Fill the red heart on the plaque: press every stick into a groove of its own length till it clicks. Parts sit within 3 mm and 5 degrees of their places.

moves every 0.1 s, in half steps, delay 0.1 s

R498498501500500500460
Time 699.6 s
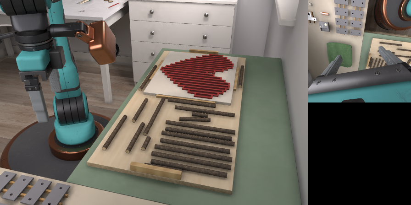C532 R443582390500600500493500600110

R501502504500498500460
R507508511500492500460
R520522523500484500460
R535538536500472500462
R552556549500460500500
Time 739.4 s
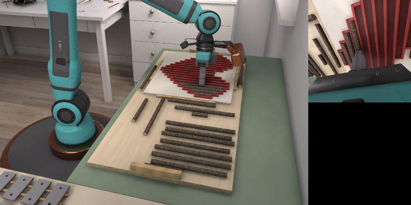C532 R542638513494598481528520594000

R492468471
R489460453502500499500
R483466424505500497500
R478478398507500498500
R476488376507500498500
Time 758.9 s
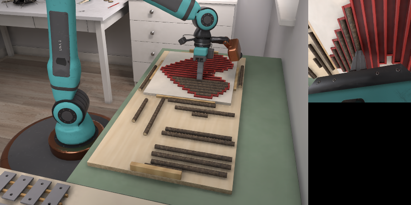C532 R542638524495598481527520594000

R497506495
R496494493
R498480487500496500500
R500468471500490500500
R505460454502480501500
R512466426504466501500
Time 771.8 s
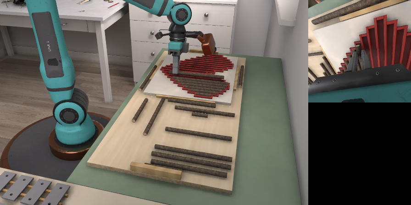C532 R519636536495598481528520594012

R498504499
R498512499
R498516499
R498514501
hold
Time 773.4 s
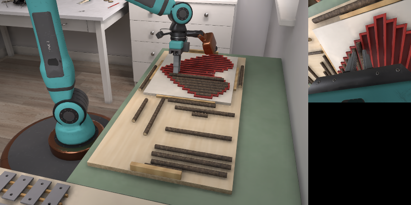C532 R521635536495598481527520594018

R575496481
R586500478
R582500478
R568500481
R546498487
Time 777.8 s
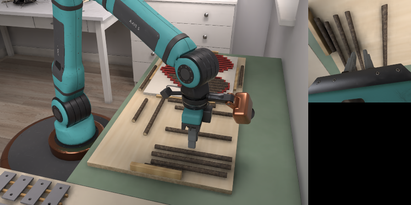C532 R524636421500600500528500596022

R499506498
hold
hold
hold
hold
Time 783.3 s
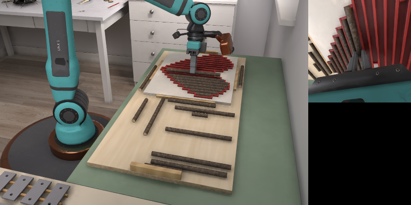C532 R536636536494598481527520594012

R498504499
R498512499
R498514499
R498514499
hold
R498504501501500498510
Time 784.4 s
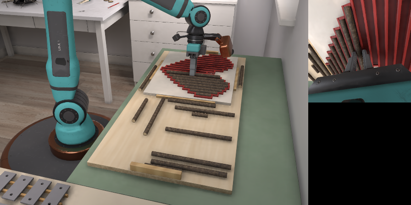C532 R536638537494598481527520594018

R501476504
hold
R498496501500500500482
R496504499
R497512497
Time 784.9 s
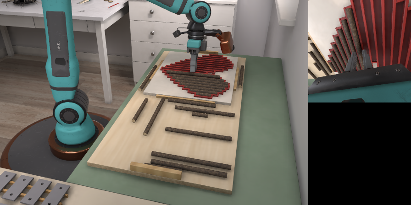C532 R536635537494598481527520594008

R497520495
R497526495
R497526495
R497526495
R497520495
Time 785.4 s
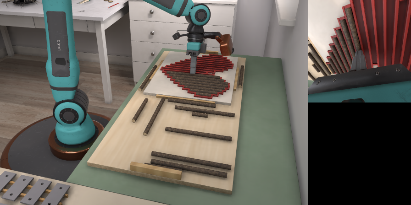C532 R536638537494598481527520594000

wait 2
R497514495
R497506495
R496492493
R496480486501500498522
R496468472
R495460453502500499500
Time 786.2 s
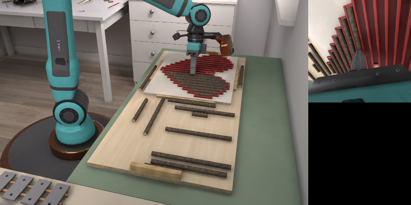C532 R536636535495598481528520594019

R495466425504500499500
R492476400507500498500
R490488378507500498500
R490494366507500498500
R490496357507500498500
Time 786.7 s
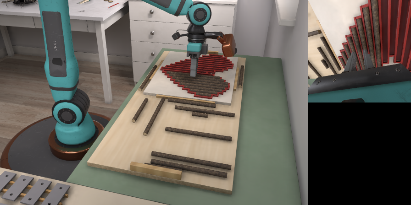C532 R535632517496599485528516595022

R492498353507500498500
R490498353507500496500
R490498353507500496500
R490498353507500496500
R490498353507500498500
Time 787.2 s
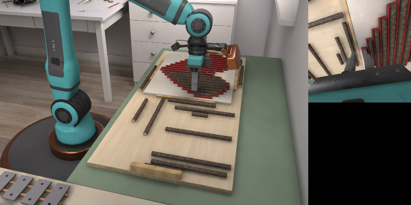C532 R533632489497600491528509596022

R490498353507500498500
R489498355507500498500
R490500353507500498500
R490502357507500498500
R491508364505500497500
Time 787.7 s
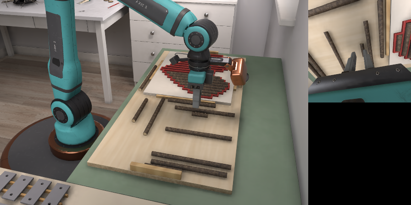C532 R531632461499600497528503596022

R492514379505500497500
R493518404
R494520429502500499500
R496518459
R496514480
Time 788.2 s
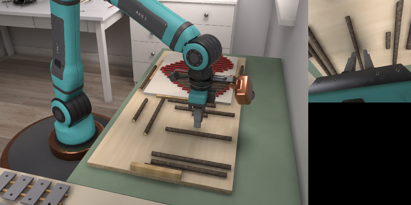C532 R530636443500600500528500596022

R498510493
hold
R498502499
hold
R498498501
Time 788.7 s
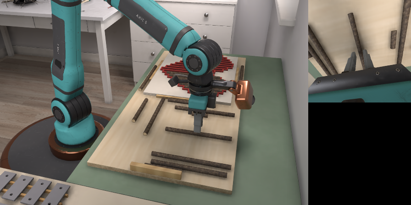C532 R530638441500600500528500596022

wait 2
R499506504
R499516504
R499522504
R499524502
R498518501
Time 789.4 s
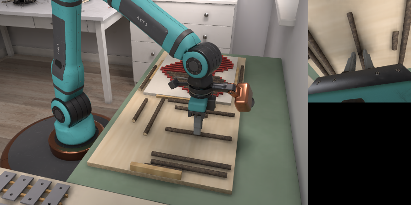C532 R530641442500600500528500596022

R498514501
hold
hold
hold
R498498501500500500478
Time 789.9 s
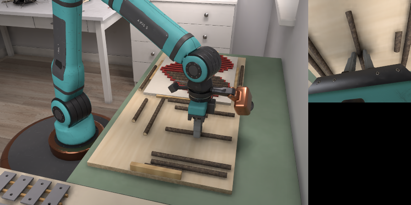C532 R530643442500600500528500596022

hold
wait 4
R499488502
R499478504
R498462512
R499448525
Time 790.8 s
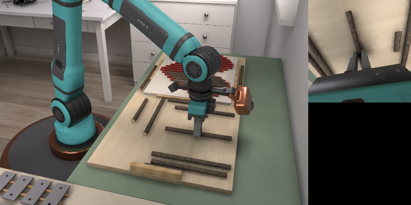C532 R530642442500600500528500596012

R498442548498500501500
R499442573496500501500
R501456602493498502500
R500468625
R500484640493500502500
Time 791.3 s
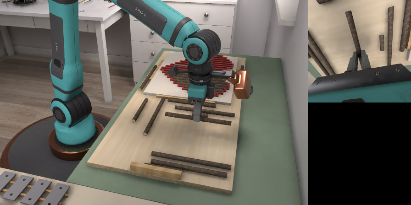C532 R530632453499600497528503596012

R500492646493500502500
R500496648493500502500
R499496650493500502500
R499498650493500502500
R499498650493500502500
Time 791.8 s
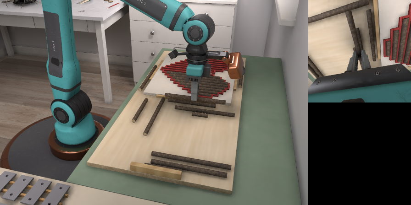C532 R531631481498600492528508596012

R499498650494500500500
R500496648494500500500
R499498650493502502500
R499498650493502502500
R499500650493500502500
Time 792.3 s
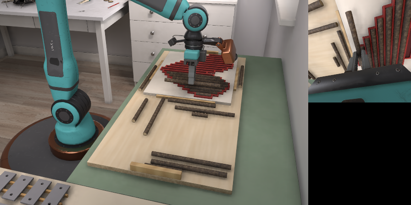C532 R531631509496599486528514595012

R500502648493500502500
R501508638
R501514623495500503500
R500518598
R499520573498500501500
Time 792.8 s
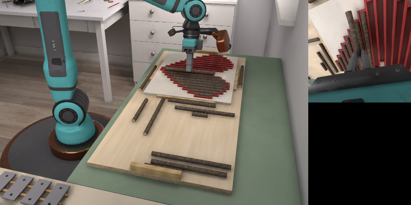C532 R532632536495598482528519594012

R499518546
R499516523
R499510510
R499506502
hold
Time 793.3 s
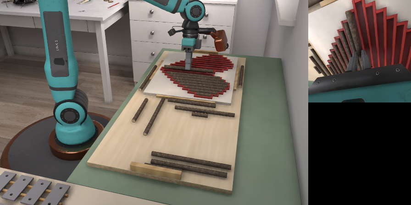C532 R532636543495598481528520594012

R498500499
hold
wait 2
R498506499
R498512499
R498516499
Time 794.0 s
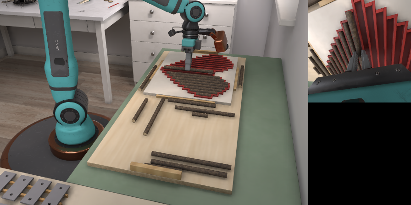C532 R532637543495598481528520594012

R498512499
hold
R498502499500500500510
R498500499500500500506
R500498500
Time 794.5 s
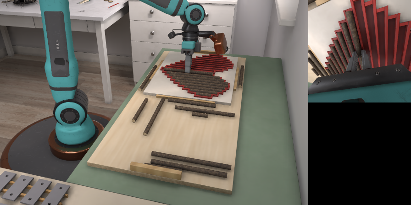C532 R532639543494598481528520594022

R499486502
R501474504
R500472506
R499478504
hold
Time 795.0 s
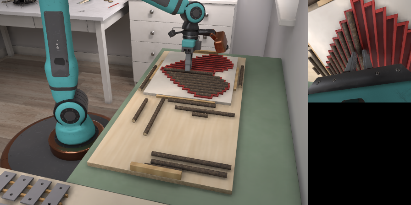C532 R532636544495598481528520594018

R498496499500500500482
R498504499
R499510498
R497520495
R496526493
